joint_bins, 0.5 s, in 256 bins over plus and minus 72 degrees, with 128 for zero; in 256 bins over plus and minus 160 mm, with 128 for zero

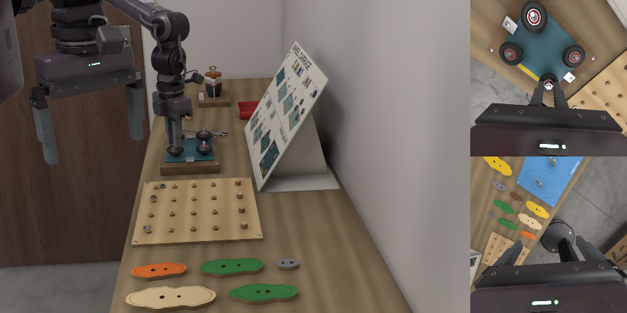R joints 157 54 -140 128 -77 32 -161, 373 -261 312, 0 0 -100, -74 -68 0, 110. L joints 91 79 -114 113 -68 -9 -16, 368 368 65, 0 0 -100, 66 -75 0, 19. Torso joints 830. Base. Camera 589 -913 571, -5 92 -39, 100 4 -2

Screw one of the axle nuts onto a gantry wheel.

128 128 128 128 128 128 128 255 126 128 130 128 128 128 230 43 128 128 128 128
